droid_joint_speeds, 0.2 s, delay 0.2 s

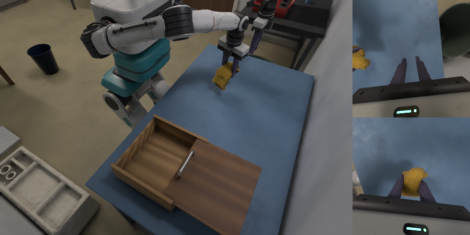R joints 112 -11 -113 71 -59 66 0, 441 139 97, 4 11 -99, 96 -28 0, 40. L joints 117 53 -116 91 -74 86 -152, 491 327 137, 0 0 -100, 10 100 0, 30. Torso joints 283. Base. Camera 615 -651 705, -32 54 -78, 86 51 1

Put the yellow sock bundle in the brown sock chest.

[0.08, 0.21, 0.01, 0.28, -0.02, -0.01, -0.02, 0.69, 0.00, 0.00, 0.00, 0.00, 0.00, 0.00, 0.01, 0.77, 0.000, 0.000, 0.000, 0.00]
